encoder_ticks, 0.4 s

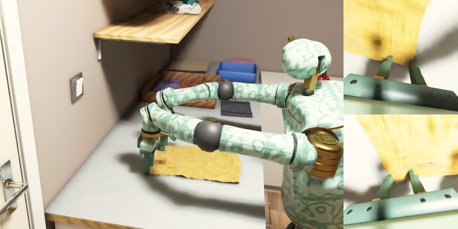R joints 100 20 -83 68 118 -111 84, 641 -125 14, 4 1 -100, 2 100 1, 40. L joints 111 6 -106 53 131 -94 73, 657 58 18, 5 -1 -100, 2 100 -1, 40. Torso joints 193. Base. Camera 359 1218 740, 17 -90 -39, -98 -20 3
3182,2271,1104,2819,3385,788,3009,40,3314,2112,839,2655,3537,975,2878,40,193,0,0,2048

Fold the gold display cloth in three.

3178,2269,1104,2815,3381,791,3005,41,3311,2111,839,2650,3535,977,2875,40,192,0,0,2048
